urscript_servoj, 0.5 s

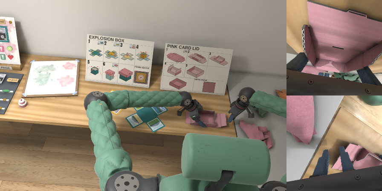R joints 87 59 -106 106 89 -70 5, 725 -333 48, -4 11 -99, -67 73 10, 26. L joints 75 23 -98 93 95 -38 -31, 743 -172 16, -3 -67 -74, 100 -4 0, 100. Torso joints 687. Base. Camera -249 225 1314, 66 -2 -75, 4 -100 6
servoj([1.5224, 1.0265, -1.8445, 1.8553, 1.5495, -1.2158, 0.0811]) # right
rq_move(196) # right
servoj([1.3040, 0.4061, -1.7094, 1.6307, 1.6635, -0.6673, -0.5472]) # left
rq_move(24) # left
set_torso([0.687])
set_base([0.000, 0.000, 0.0000])

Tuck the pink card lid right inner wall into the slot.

servoj([1.4845, 1.0938, -1.8228, 1.8701, 1.5894, -1.1034, 0.7413]) # right
servoj([1.3078, 0.4068, -1.7099, 1.6333, 1.6641, -0.6715, -0.5425]) # left
rq_move(33) # left
set_torso([0.684])
set_base([0.000, 0.000, -0.0002])
